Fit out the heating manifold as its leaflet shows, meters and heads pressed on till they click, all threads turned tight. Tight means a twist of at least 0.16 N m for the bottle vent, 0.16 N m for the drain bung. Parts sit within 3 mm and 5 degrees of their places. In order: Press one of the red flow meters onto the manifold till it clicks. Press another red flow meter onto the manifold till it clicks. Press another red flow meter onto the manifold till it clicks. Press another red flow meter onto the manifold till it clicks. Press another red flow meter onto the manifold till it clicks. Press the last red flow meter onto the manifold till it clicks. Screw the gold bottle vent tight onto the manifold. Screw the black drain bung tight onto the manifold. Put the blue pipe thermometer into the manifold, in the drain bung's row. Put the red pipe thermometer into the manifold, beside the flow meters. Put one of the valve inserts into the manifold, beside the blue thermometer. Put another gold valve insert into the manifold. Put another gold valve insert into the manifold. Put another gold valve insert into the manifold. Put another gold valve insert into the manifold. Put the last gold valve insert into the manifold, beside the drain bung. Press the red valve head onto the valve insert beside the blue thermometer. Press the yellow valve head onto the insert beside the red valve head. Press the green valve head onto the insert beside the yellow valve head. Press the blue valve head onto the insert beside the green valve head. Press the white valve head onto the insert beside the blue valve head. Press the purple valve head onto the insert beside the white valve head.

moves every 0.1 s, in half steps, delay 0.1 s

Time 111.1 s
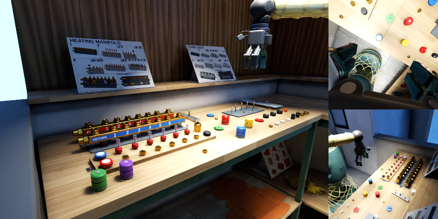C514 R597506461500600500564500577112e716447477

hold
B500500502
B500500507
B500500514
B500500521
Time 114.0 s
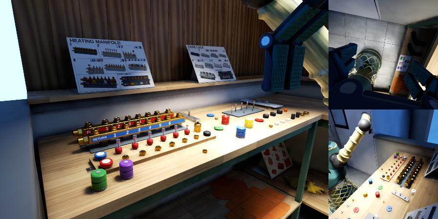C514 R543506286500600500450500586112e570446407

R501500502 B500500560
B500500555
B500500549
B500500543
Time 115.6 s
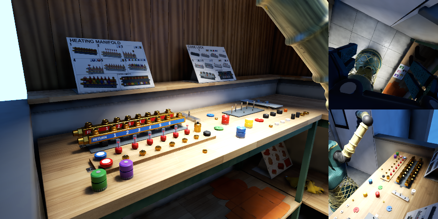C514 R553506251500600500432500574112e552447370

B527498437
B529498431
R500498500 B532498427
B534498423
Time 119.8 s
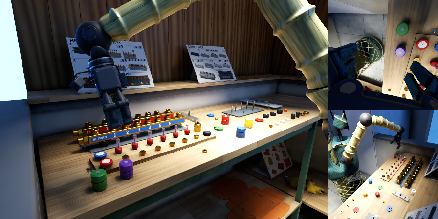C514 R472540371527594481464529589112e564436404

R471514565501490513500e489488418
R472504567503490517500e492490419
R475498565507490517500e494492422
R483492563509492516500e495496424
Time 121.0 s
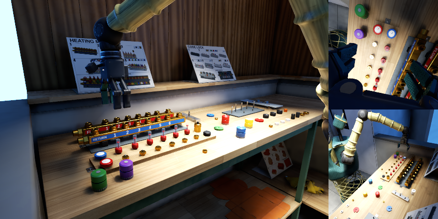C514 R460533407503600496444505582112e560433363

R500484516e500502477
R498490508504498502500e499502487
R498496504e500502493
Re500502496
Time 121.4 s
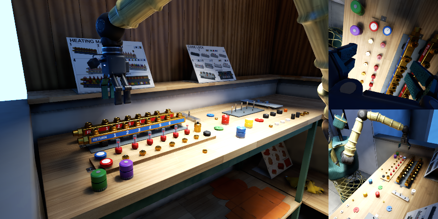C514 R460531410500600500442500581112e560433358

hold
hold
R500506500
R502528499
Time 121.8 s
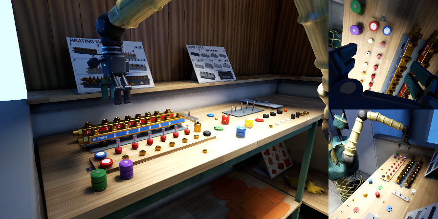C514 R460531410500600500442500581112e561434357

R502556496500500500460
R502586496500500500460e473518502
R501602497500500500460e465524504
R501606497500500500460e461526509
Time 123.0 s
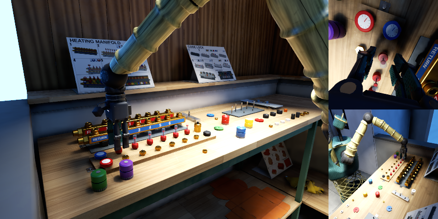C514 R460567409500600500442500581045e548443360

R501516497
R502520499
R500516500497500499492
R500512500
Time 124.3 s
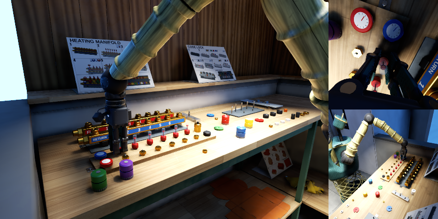C514 R460572409500600500442500581021e546444362

R498460501e514488487
R494434513
R484418528
R471424554
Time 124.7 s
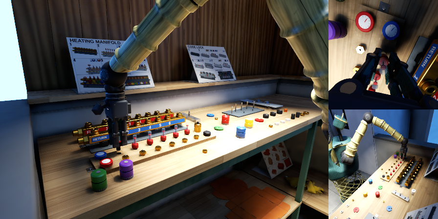C514 R460564410500600500442500581021e548442361

R461440576e487510545
R452462588e470522557
R448476593e465530567
R450488596e461538572
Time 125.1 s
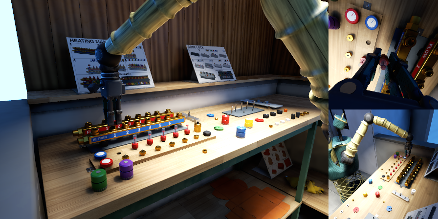C514 R452550424500600499442501581021e546443370

R451496598e461544572
R451504595
R454510587
R463518568
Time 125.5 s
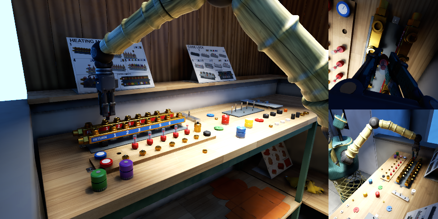C514 R441548445501600499442501581021e537453386

R474518547
R487510521
hold
hold
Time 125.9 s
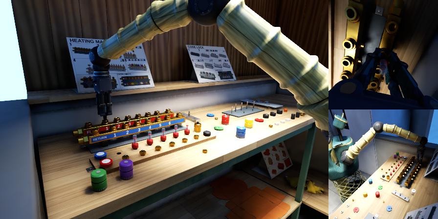C514 R434552457501600499442501581021e532460396

hold
hold
R502502499
R502504496
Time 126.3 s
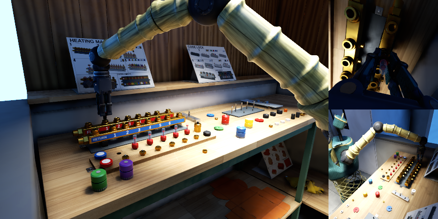C514 R434551456500600500442500581021e532460395

R501508497
R499512498
R500518500
R502522499
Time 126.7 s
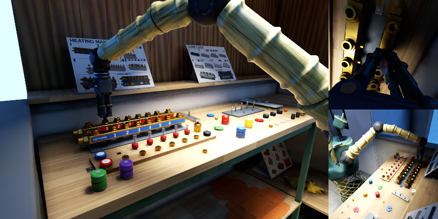C514 R435553456500600500442501581021e532461395

R501522497
R499520498
R501522497
R502526499e492510493
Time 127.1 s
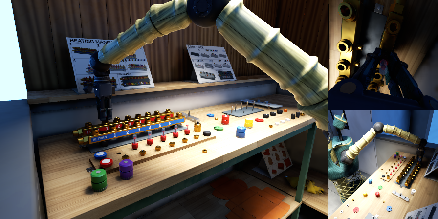C514 R435557456500600500442500581021e531462396

R502528499
hold
R502518499
R502508499
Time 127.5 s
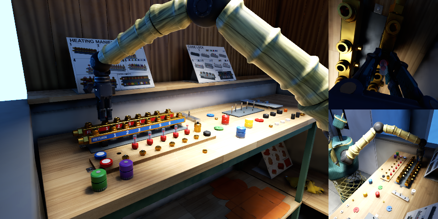C514 R434557456499600500442499581020e531462395

R502500499
R502492499
hold
hold
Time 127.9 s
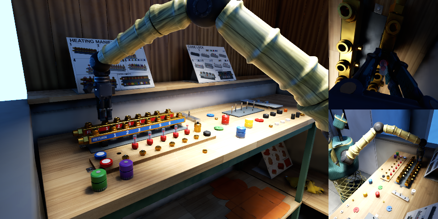C514 R434557456500600500442500581020e531462395

R502492499500500500524
hold
R502492499
hold
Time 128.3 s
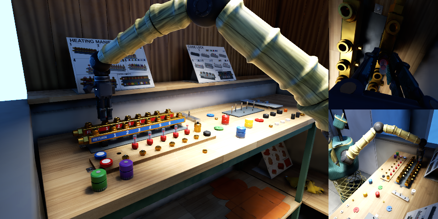C514 R435556456499600500442500581037e531461394

hold
hold
R501484497
R501458497
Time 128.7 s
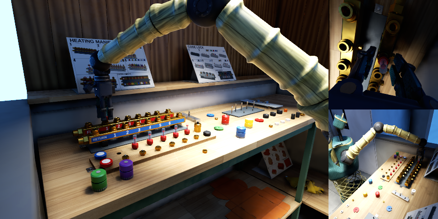C514 R435556456500600500442500581044e531461395

R506430494
R514410487
R526410473e534456471
R546426455
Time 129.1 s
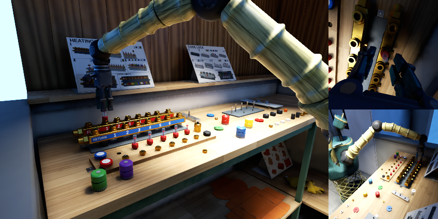C514 R436543455499600500442500581044e536456393

R560454440
R569484432
R572512428
R570530429e544460437
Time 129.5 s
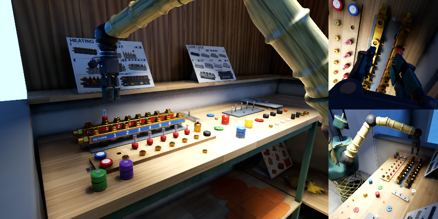C514 R448532443499600500442499581044e547443382

R568540430e536468439
R566548434e534474448
R562558439e526482457
R555568447e517490465
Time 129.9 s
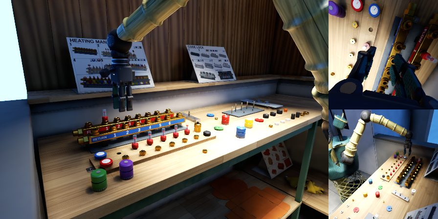C514 R463541429499600500442499581044e556435369

R544578456e503498477
R530584468e488508491
R519578482e479514503
R508564491e477516509
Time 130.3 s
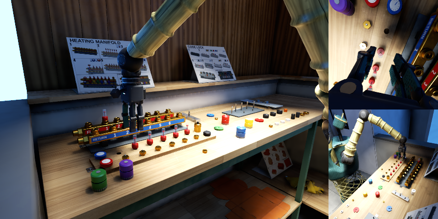C514 R473557419499600500442499581044e558435364

R502540496
R502516499
R502502499
hold
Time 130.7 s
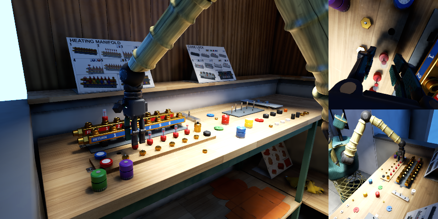C514 R474567418500600500442500581044e554437365

R500500500
R500504500
R501514502
R501520502
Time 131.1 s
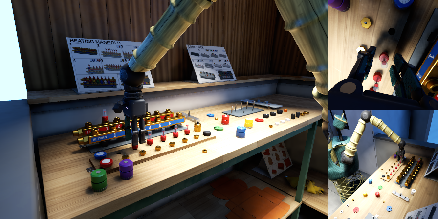C514 R474567418500600500442500581044e554437366

R499522503
R500516500500500500493
R499510498
R499504498
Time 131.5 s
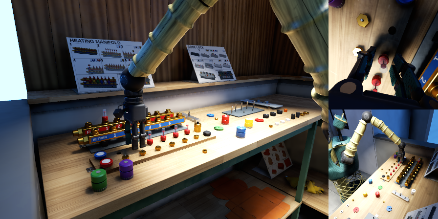C514 R474572419500600500442500581040e552439367

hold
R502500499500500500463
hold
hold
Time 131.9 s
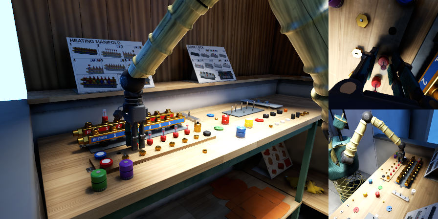C514 R474572418500600500442500581025e552439367

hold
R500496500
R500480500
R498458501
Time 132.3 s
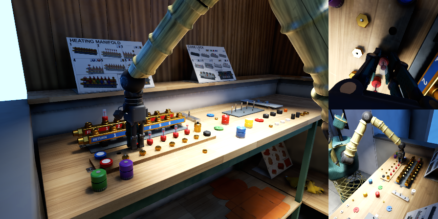C514 R474572418500600500442500581021e552439367

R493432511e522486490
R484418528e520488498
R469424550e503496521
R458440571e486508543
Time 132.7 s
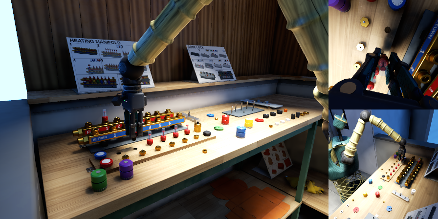C514 R472559421500600500442500581022e556436366

R451460586e471520558
R447476591e464530565
R443486593e457538569
R443496593e455544570
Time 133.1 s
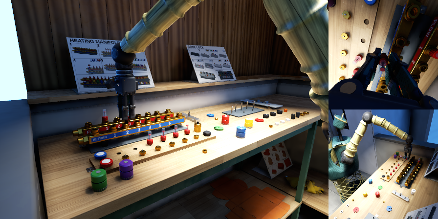C514 R462549438500600499442501581021e551439377

R447504591e457550569
R450510585e459552565
R460516567
R473518546
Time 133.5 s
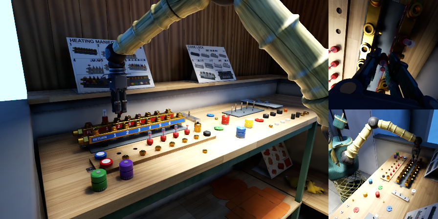C514 R450549458501600499442501581021e541450392

R487512521
hold
R501498497
hold
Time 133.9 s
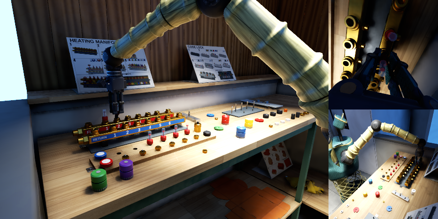C514 R446551464500600500442500581021e538455398

R500500500502500499500
R497498499507500492500
R495496496513500486500
R496496493517500481500
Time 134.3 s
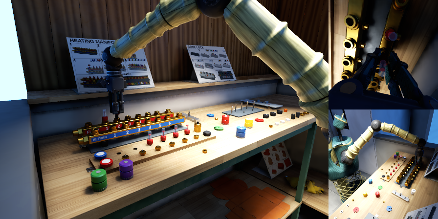C514 R446551464502600502442500581021e537455396

R497498495517500481500
R498502497509500488500
R500506500504500495500
R500508500
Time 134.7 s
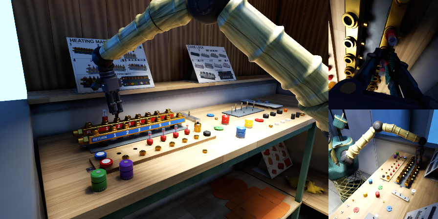C514 R445551463514598512442498581021e531461389

R501508497
R501510497
R500512500
hold
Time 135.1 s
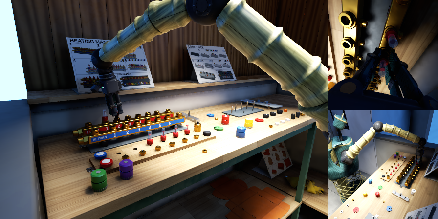C514 R445553463514598513442498581021e530461389

hold
hold
hold
hold
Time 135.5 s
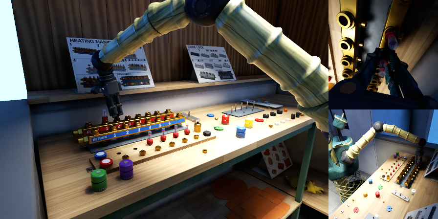C514 R445554463514598513442498581021e530462389

R502500499500500500519
hold
hold
hold
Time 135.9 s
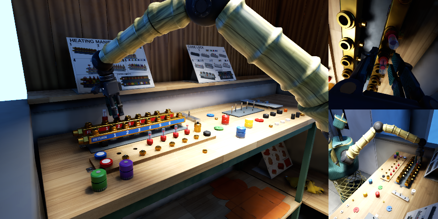C514 R445554463514598513442498581040e530462389

R500502500496500505500
R503504501489500513500
R505506501485500518500
R506508503483500519500
